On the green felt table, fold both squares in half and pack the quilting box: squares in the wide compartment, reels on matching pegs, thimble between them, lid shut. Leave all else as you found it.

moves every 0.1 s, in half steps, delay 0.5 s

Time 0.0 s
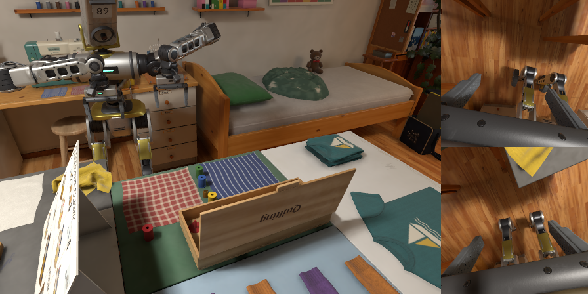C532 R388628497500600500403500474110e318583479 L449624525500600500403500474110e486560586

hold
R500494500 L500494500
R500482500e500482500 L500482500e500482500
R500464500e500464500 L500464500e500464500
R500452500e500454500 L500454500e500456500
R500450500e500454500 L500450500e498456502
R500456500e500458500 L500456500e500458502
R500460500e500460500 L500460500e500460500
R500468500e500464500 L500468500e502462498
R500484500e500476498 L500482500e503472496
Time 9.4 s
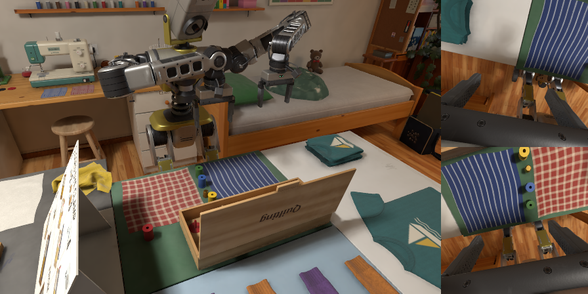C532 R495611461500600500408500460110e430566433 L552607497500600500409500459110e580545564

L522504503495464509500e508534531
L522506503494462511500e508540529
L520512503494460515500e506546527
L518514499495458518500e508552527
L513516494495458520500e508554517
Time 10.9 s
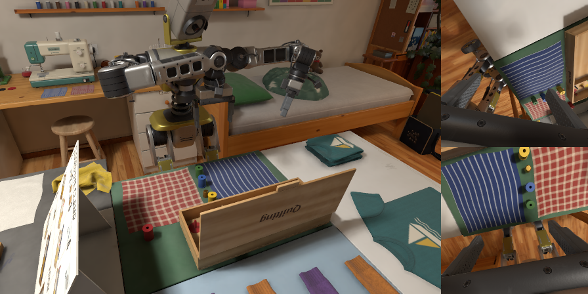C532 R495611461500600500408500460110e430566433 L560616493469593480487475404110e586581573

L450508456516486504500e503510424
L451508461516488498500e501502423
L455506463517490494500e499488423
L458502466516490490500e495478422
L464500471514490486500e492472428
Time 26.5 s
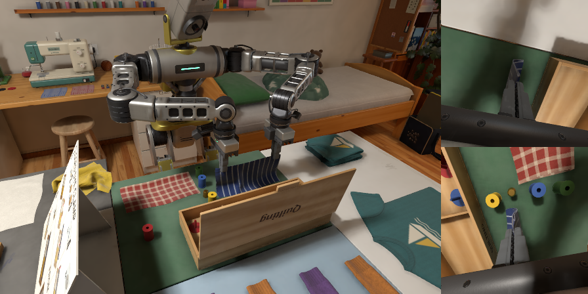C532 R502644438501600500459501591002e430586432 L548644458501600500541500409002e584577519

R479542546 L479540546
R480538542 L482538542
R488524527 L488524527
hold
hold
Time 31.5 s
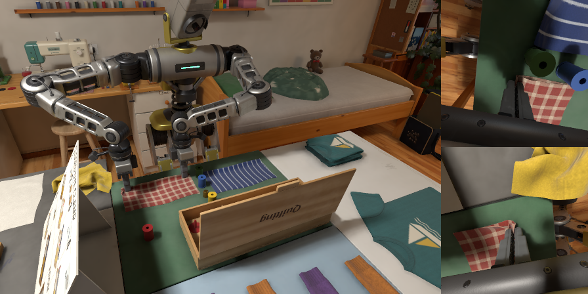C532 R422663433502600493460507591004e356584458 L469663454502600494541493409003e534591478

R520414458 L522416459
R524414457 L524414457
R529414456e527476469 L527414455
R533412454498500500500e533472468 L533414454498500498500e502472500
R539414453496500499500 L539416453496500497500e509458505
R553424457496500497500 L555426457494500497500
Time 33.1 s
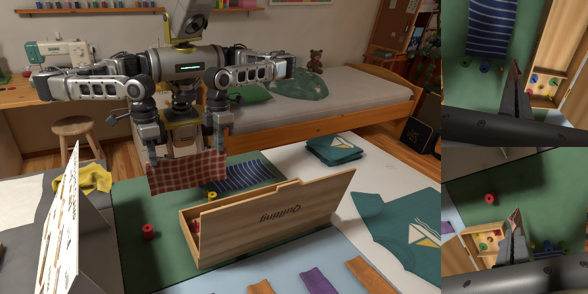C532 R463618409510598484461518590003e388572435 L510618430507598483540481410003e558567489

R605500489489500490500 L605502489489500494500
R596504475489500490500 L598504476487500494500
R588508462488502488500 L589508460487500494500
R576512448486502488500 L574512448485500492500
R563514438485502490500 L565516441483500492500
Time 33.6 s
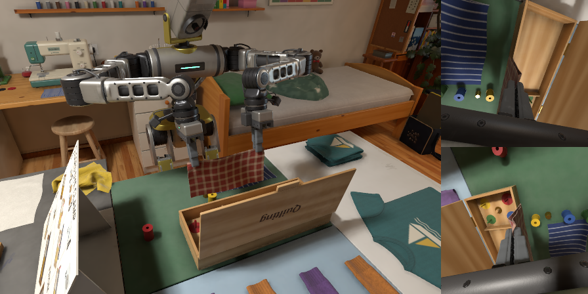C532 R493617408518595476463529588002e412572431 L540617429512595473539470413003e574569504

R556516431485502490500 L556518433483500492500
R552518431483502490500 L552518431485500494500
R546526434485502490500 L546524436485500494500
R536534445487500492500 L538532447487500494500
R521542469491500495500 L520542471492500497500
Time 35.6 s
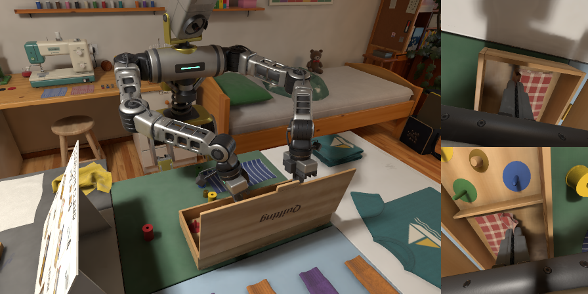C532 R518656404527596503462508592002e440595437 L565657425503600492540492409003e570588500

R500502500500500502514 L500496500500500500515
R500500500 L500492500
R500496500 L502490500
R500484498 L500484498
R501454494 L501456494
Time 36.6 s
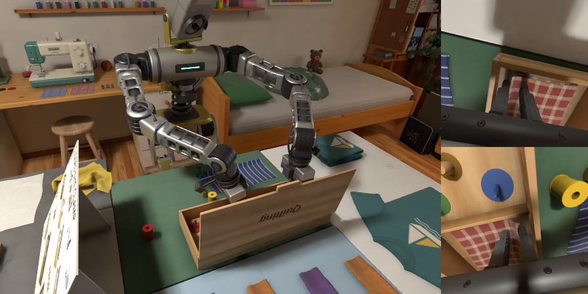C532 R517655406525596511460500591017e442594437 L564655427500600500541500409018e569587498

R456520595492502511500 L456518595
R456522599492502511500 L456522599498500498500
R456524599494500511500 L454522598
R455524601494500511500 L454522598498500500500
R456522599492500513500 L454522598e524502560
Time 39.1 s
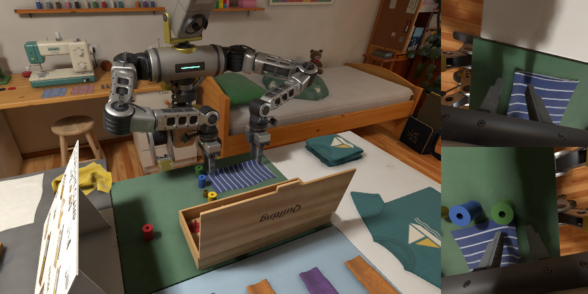C532 R492662460503600494459507591038e426595433 L538662481502600495541494409039e587589532

R506500489 L506502489
R503500490 L503502490
hold
hold
hold
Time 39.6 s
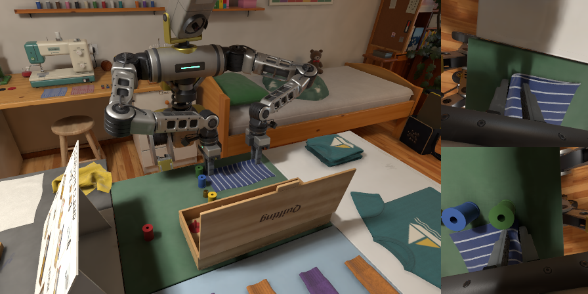C532 R492663460503600494459507591005e427595433 L539664480503600495540494409007e587589531

R508466483 L508466483
R515430466 L517430466
R518414458 L520414460
R518414460 L518414460
R520410460 L518410460498500498500e498456484
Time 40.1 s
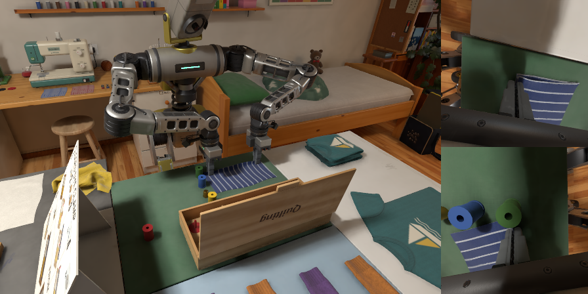C532 R493663458503600494459507591002e426595433 L539664479503600495541494409003e587589531

R520408460498500500500 L518408460
R518406460 L518406458498500498500
R521408454496500497500 L521408454496500497500
R529424438491500493500 L527424439490500497500
R537444423486500488500 L535444422483500493500
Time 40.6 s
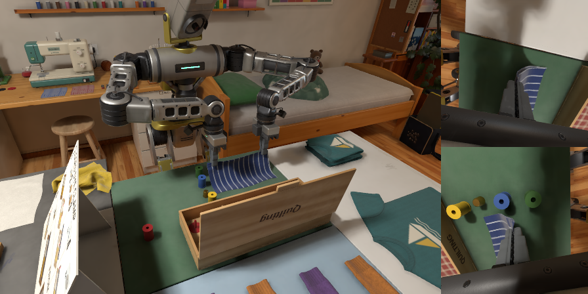C532 R498639447503600494459507591002e427583432 L545639468503600494540493409003e587580528

R543468409482502483500 L544468407477500491500
R547486400479502481500 L547488400475500488500
R547498398479502481500 L547500398475500488500e485500465
R546506402479502481500 L546506402475500488500e484502467
R543510409480502483500 L543510409477500491500
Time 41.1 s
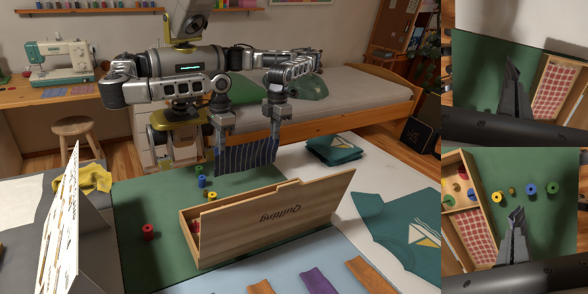C532 R505619433508599488460515590002e429572432 L551619454506599487540486410003e585571522

R539514415482502485500 L541516415479500491500
R538518419484502488500 L538518417481500491500
R536520420483502490500 L536522418483500492500
R535524422483502490500 L533526422483500492500
R532532430485502490500 L530532430483500493500
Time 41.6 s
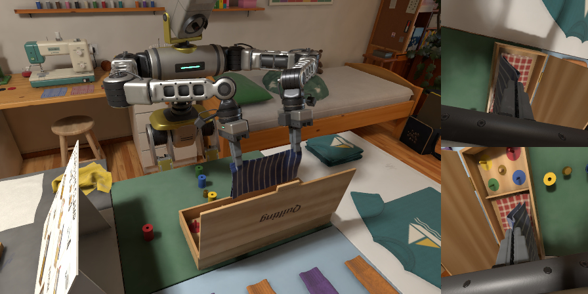C532 R517618406523592470466537586002e433573433 L563618427515593467538463415003e580572513

R520540456491500493500 L520540456488500496500
R508550487 L506548487
R494554513504500499500 L494554515504500501500
R487554534514498500500 L485556534513500506500
R479554548526496502500 L479556548521500509500
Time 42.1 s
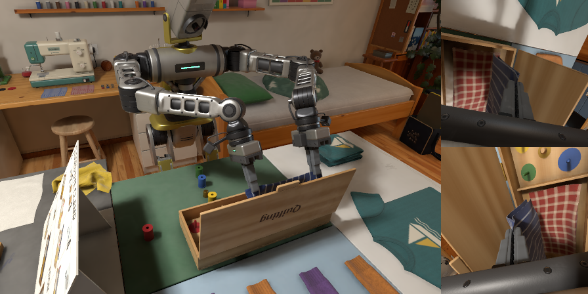C532 R527625384532584456472552580002e443578436 L574625404522585452535447423003e574577503

R476554555532494503500 L474554555529500512500
R474554555536492505500 L476552555532500515500
R476552551535492507500 L479552549534500515500
R480550544535492507500 L481552546532500515500
R482550540533492509500 L480550542530500514500
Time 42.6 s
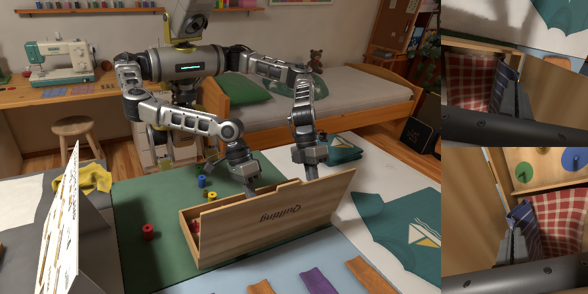C532 R525638389533588465471545585002e440585435 L571638410519589459536455419003e574583503

R485550536531492509500 L483550536531500512500
R485546532527494508500 L488546531527500512500
R491528519516496504500 L493528519515500506500
L497508506
hold
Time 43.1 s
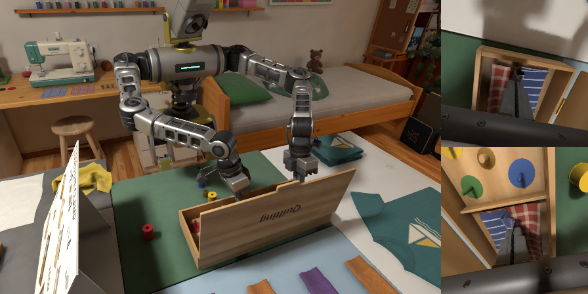C532 R518653403528596500462511592002e439593436 L565654424504599490541489409003e572587501

hold
R500498500500500500515 L500498500500500500515
R500494500 L500494500
R500490500 L500490500
R500486498 L500484498
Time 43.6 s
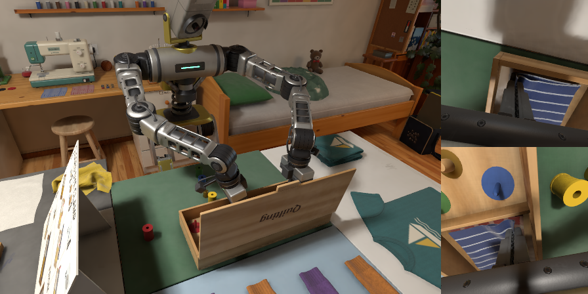C532 R517658407525596511459501591002e442596438 L563659428501600500541500409003e568590498

R501462494 L503460494
R503434492 L503434492
R500422498500494502500 L503418490
R493428507499488506500 L505422491
R483458522495480509500 L503452494
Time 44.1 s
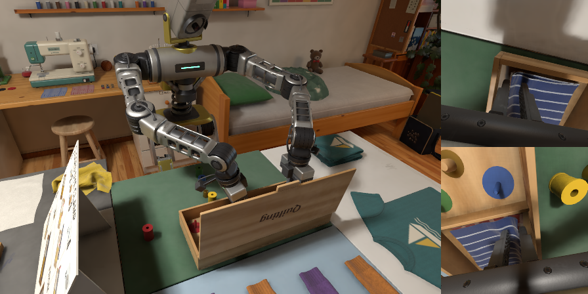C532 R517656407525596511459501591017e442595438 L563657428501600500541500409018e569589498

R475488535492470511500 L500484498
R470504538492466513500
R470508540492468513531
R470508540490468513500
R470508540488466512500
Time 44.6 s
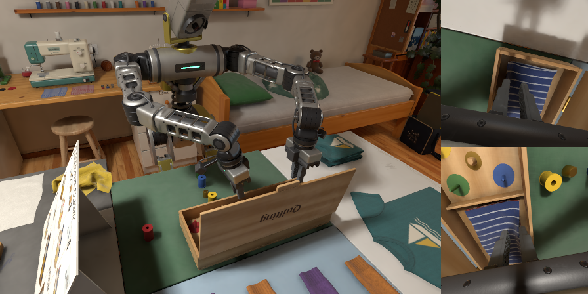C532 R515639409519598510449501586017e440586436 L564639425500600500541500409018e569581497

R470508540488466510500
R470508538488468510500
R472508538488468510500
R473508536489468508500
R472508538487466506500
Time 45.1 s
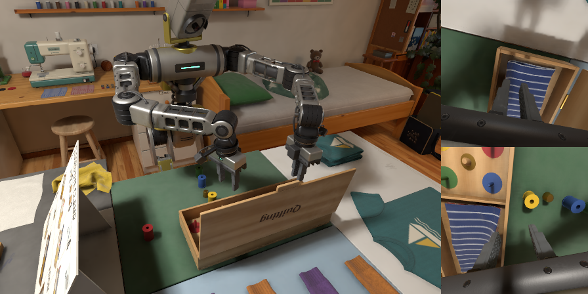C532 R507641419506600505426501567048e434585433 L564639425500600500541500409018e569581497

R472508538485466506500
R473506536485468506500
R473506536487468506500
R475506537485468504500
R476506539485468504500
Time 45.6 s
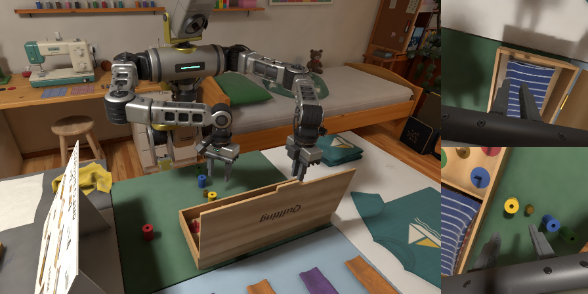C532 R499643429498600493409501541048e428584432 L564639425500600500541500409018e569581497

R476506539486468502500
R476508537486466500500
R476508537484466500500
R476506537484468500500
R476504537486468498500
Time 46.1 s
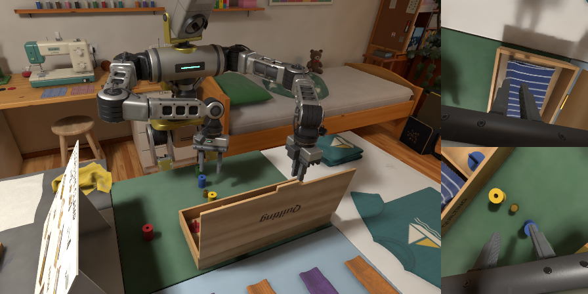C532 R492645440498598478401500511048e425583431 L564639425500600500541500409018e569581497

R478506539486468498500
R478506539484468496500
R480506538486470496500
R489504523492482497500
R497502508
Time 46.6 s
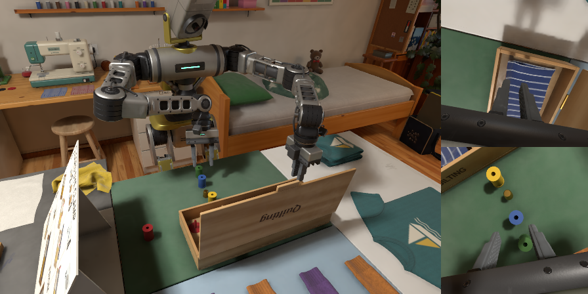C532 R485647451510593464403501476048e422582431 L564639425500600500541500409018e569581497

hold
hold
R503518492500500500500
R504536484
R505540482
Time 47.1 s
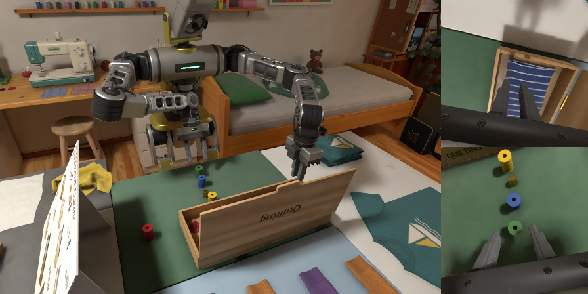C532 R482648458519589459409500459048e422582431 L564639425500600500541500409018e569581497

R506534487
R503520492
R502508498
hold
hold
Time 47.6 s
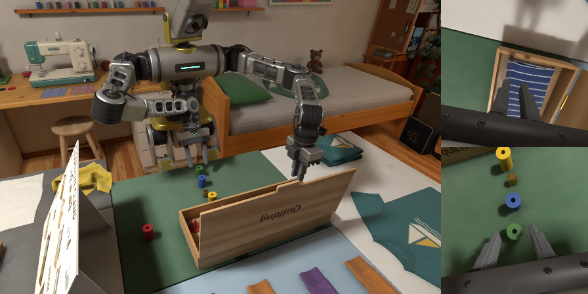C532 R482654455519589459409500459048e421585431 L564639425501600500541500409018e569581497

R500498500500500502473
hold
R500500500
hold
hold
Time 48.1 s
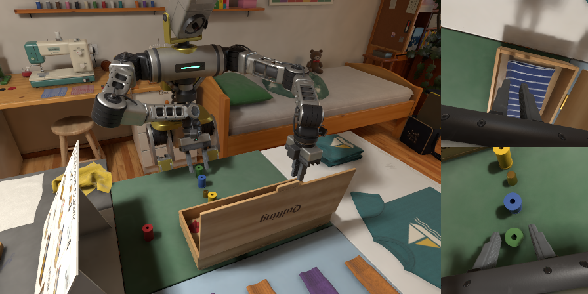C532 R483657454519589459409500459048e421587431 L564639425501600500541500409018e569581497

hold
R500462500500500500490
R501426496
R508420475
R517434450
R527462421
R534488402
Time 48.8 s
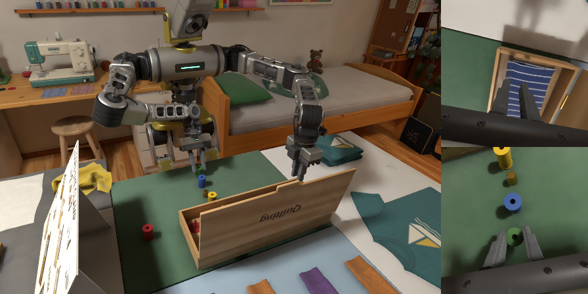C532 R483656454518589459409499459027e421585431 L564639425501600500541500409018e569581497

R535498394
R535500394
R537500396
R537500396
R535500394
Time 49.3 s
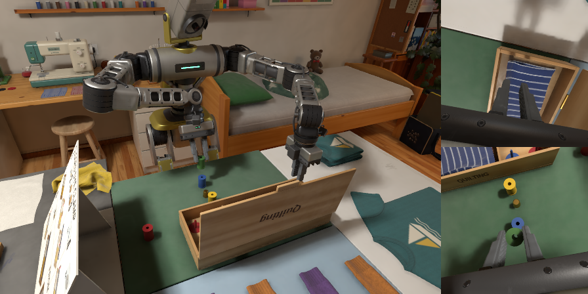C532 R487640441518589459409499459027e415575430 L564639425501600500541500409018e569581497

R535500396
R537500396
R537500396
R534502404
R531506413
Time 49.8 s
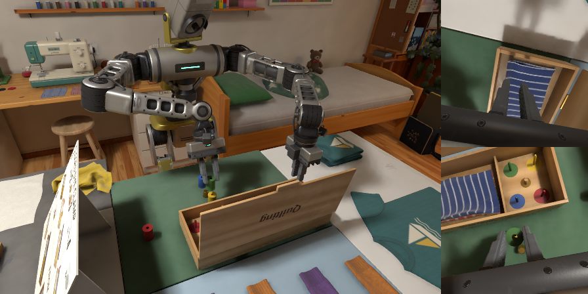C532 R497639412518589459409499459027e418576430 L564639425501600500541500409018e569581497

R524522435
R516534458
R509526481
hold
hold
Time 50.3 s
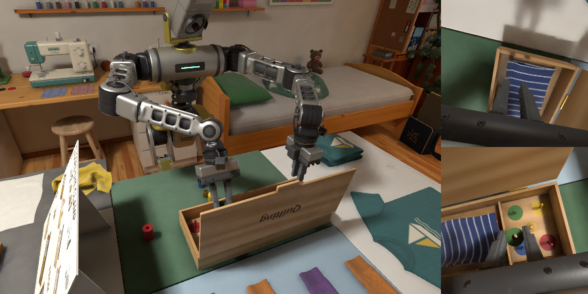C532 R507639384518589459409500459027e432580432 L564639425501600500541500409018e569581497

hold
R502506498
R502510498
R502514498
R500516498
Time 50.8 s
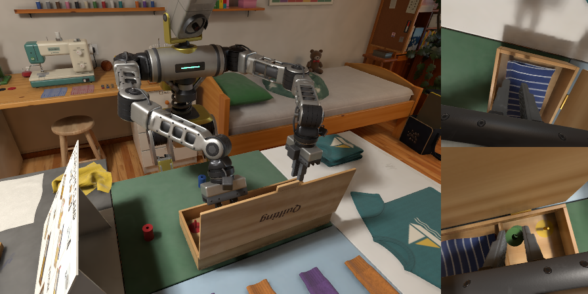C532 R510644376518589458409500459027e438583434 L564639425501600500541500409018e569581497

R500524500
R500532502
R500534500
R502530500
R500518500
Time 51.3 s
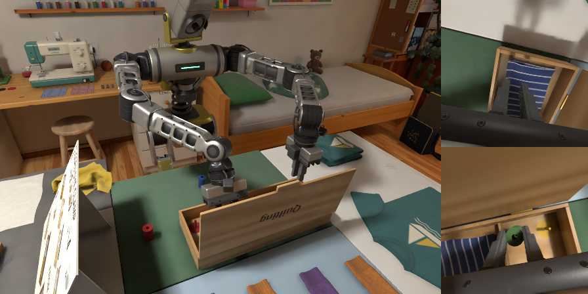C532 R510647376518589459409500459027e439585435 L564639425501600500541500409018e569581497

hold
hold
R500502500500500500510
R500502500500500500504
hold
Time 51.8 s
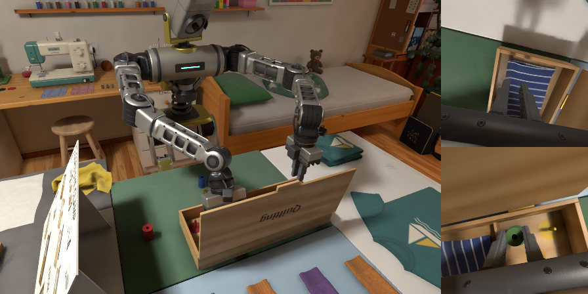C532 R510654376518589458409500459027e441589436 L564639425501600500541500409018e569581497

hold
R500480500
R498446502
R491436523
R481458562502500500500
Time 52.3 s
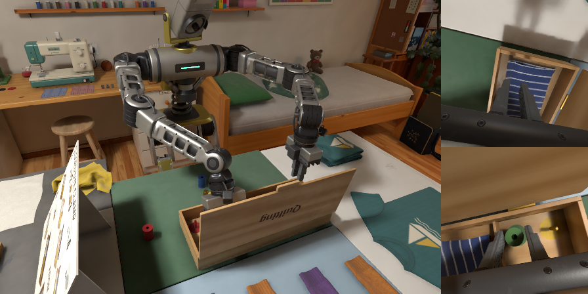C532 R510655376518589459409500459031e441589436 L564639425500600500541500409018e569581497

R471486589504500501500
R467504600506500501500
R467514606506500503500
R467516606506500503500
R467516606506500503517
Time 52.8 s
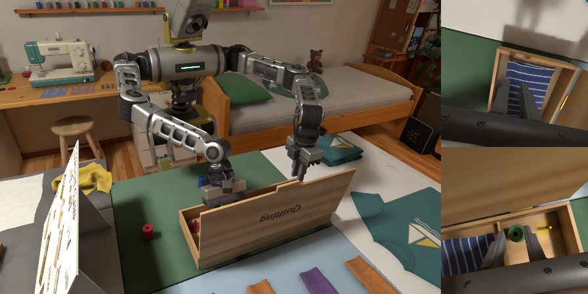C532 R508644382518589459409500459031e433582433 L564639425500600500541500409018e569581497

R465516606506500503500
R472512583
R486506540
R497504510
R502502500502500500500
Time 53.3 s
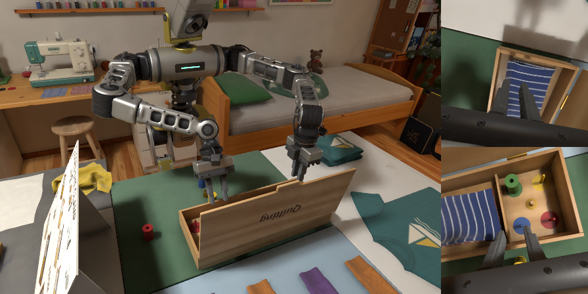C532 R500646407518591462409500459032e420579430 L564639425500600500541500409018e569581497

R502502500
hold
hold
hold
R503518494
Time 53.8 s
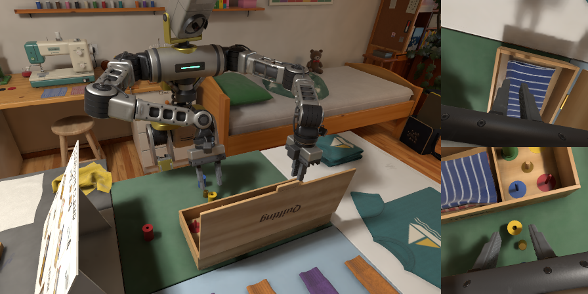C532 R495648421517592464409500459048e417580430 L564639425500600500541500409018e569581497

R504536486
R504542484
R506536489
R503520494
hold
hold
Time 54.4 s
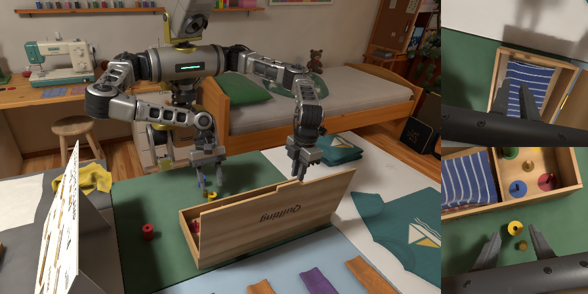C532 R496652420517592464409500459048e418582430 L564639425501600500541500409018e569581497

R500500500500502502473
hold
R500500500500500500500
hold
hold
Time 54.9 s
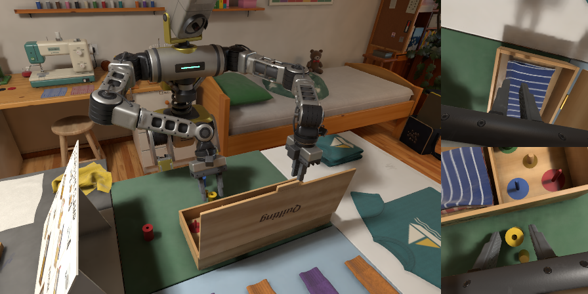C532 R497657418517592464409501459048e419584431 L564639425501600500541500409018e569581497

R502500500500500500492
hold
hold
hold
R500462500
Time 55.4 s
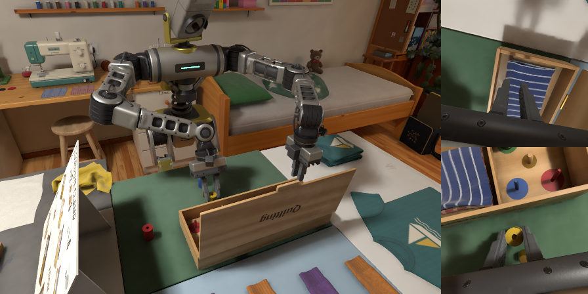C532 R497657418516592464409500459027e419584431 L564639425501600500541500409018e569581497

R500426498
R499412496
R498422486
R499452449
R498484413
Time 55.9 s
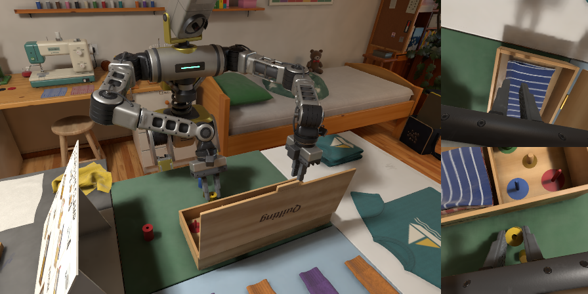C532 R497654418516592464409500459027e419583431 L564639425500600500541500409018e569581497

R497502396
R495506394
R495506394
R497506396
R498506405
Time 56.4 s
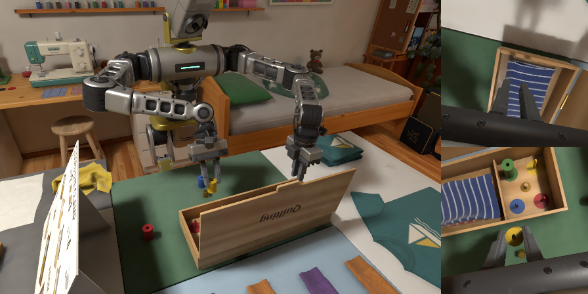C532 R496638405516592465409500459027e417575430 L564639425501600500541500409018e569581497

R498510415
R497522437
R498532459
R499524480
hold
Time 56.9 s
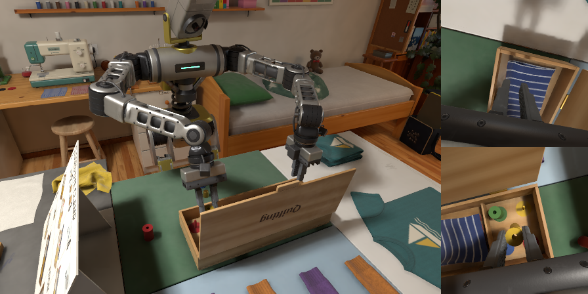C532 R495640377516592465409500459027e423579431 L564639425501600500541500409018e569581497

hold
hold
R500504502
R502508502
R502514502
